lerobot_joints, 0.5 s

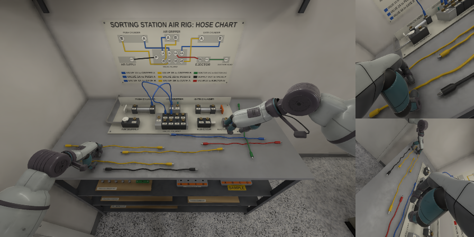R joints 44 73 -40 127 86 -56 -48, 518 -258 196, 35 -5 -93, 8 100 -3, 24, tips 21 36 153, 34 80 155, 9 80 154. L joints -10 39 11 124 34 -64 13, 479 413 -1, 5 0 -100, -100 3 -5, 9, tips 24 -37 133, 26 -79 135, 9 -54 92. Torso joints 562. Base. Head 0 45. Camera 117 -1 665, 71 0 -71, 0 -100 0
{"right_j1.pos": 44.1, "right_j2.pos": 72.9, "right_j3.pos": -40.3, "right_j4.pos": 127.3, "right_j5.pos": 86.3, "right_j6.pos": -56.4, "right_j7.pos": -47.7, "right_grip.pos": 20, "right_thumb_x.pos": 21.5, "right_thumb_y.pos": 35.9, "right_thumb_z.pos": 153.3, "right_index_x.pos": 33.5, "right_index_y.pos": 80.1, "right_index_z.pos": 154.6, "right_middle_x.pos": 8.9, "right_middle_y.pos": 79.6, "right_middle_z.pos": 154.2, "left_j1.pos": -10.4, "left_j2.pos": 39.2, "left_j3.pos": 10.8, "left_j4.pos": 123.7, "left_j5.pos": 33.6, "left_j6.pos": -64.4, "left_j7.pos": 12.7, "left_grip.pos": 7, "left_thumb_x.pos": 24.1, "left_thumb_y.pos": -37.4, "left_thumb_z.pos": 133.0, "left_index_x.pos": 26.4, "left_index_y.pos": -79.3, "left_index_z.pos": 135.0, "left_middle_x.pos": 8.7, "left_middle_y.pos": -54.1, "left_middle_z.pos": 92.4, "t1.pos": 562.0, "forward.pos": 0.0, "left.pos": 0.0, "turn_left.pos": 0.0, "pan.pos": -0.1, "tilt.pos": 45.0}

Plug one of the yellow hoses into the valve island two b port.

{"right_j1.pos": 44.3, "right_j2.pos": 72.6, "right_j3.pos": -40.4, "right_j4.pos": 127.2, "right_j5.pos": 86.1, "right_j6.pos": -56.7, "right_j7.pos": -47.4, "right_grip.pos": 21, "right_thumb_x.pos": 21.5, "right_thumb_y.pos": 33.9, "right_thumb_z.pos": 153.3, "right_index_x.pos": 33.5, "right_index_y.pos": 80.8, "right_index_z.pos": 154.7, "right_middle_x.pos": 8.9, "right_middle_y.pos": 81.6, "right_middle_z.pos": 154.2, "left_j1.pos": -10.4, "left_j2.pos": 39.0, "left_j3.pos": 10.6, "left_j4.pos": 123.5, "left_j5.pos": 33.4, "left_j6.pos": -64.2, "left_j7.pos": 12.7, "left_grip.pos": 7, "left_thumb_x.pos": 24.1, "left_thumb_y.pos": -38.9, "left_thumb_z.pos": 133.4, "left_index_x.pos": 26.4, "left_index_y.pos": -77.9, "left_index_z.pos": 135.0, "left_middle_x.pos": 7.9, "left_middle_y.pos": -54.1, "left_middle_z.pos": 92.6, "t1.pos": 561.8, "forward.pos": 0.0, "left.pos": 0.0, "turn_left.pos": 0.0, "pan.pos": 0.0, "tilt.pos": 45.0}
